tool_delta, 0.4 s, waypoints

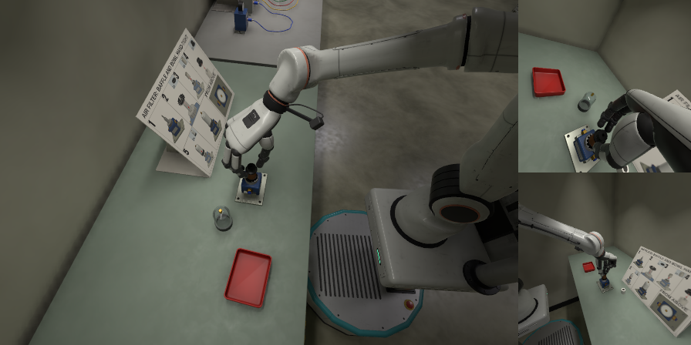R -14 591 389, 2 100 -2, -90 1 -43, 32, tips 21 40 177, 34 93 178, 9 94 178, -14 57 93, -31 58 82. Base. Camera 722, 1 85 53, 100 -1 0

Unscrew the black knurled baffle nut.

R500499500498499552501t500499500m500500500r500500500l501498502 B500500500
